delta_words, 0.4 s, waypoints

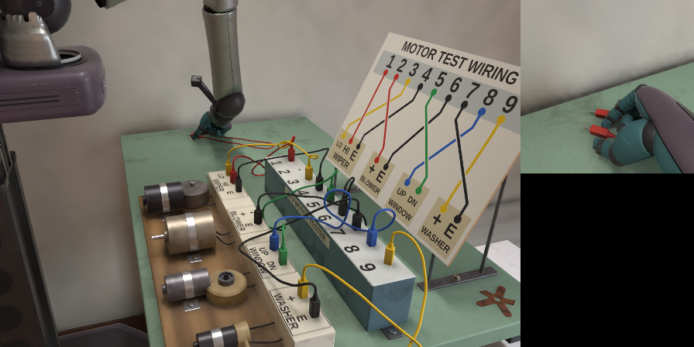R -178 475 1263, -62 75 22, 33 -1 95, 6, tips 17 32 125, 16 63 126, 7 43 74, -10 40 66, -21 39 59. Base. Camera 489, 0 43 90, 100 0 0

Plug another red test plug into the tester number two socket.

R left 3 down 6 near 2 tipnear 1 close 6t503539479i508459477m500500497r500500497l500500497 B500500500
